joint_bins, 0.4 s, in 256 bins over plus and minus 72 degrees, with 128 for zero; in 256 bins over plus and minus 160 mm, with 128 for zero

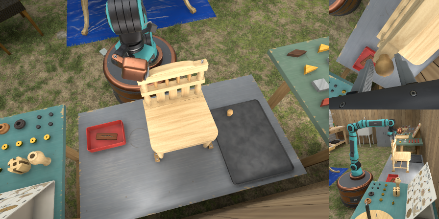R joints 71 3 87 0 90 36, 264 -593 432, -1 0 -100, 96 -29 0, 40. Base. Camera 460 -1000 970, -13 45 -88, 98 18 -6

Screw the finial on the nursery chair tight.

128 128 128 129 128 43 92 128 128 128
